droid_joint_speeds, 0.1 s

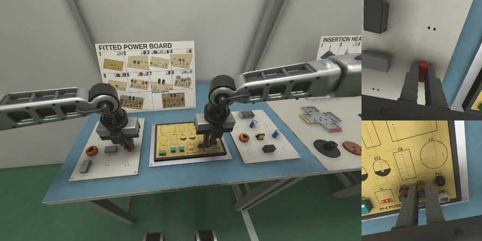R joints 98 35 -110 113 -90 73 -107, 387 -114 46, 0 0 -100, 6 -100 0, 11. L joints 82 48 -95 114 -99 82 -109, 390 173 29, 0 0 -100, 6 -100 0, 11. Torso joints 405. Base. Head -2 46. Camera 120 -3 430, 70 -3 -72, -4 -100 0

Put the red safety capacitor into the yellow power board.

[-0.02, 0.00, -0.01, -0.01, -0.02, -0.02, 0.00, 1.00, 0.00, -0.01, 0.00, -0.01, 0.00, 0.00, 0.00, 1.00, -0.001, 0.000, 0.000, 0.00, 0.00, 0.00]
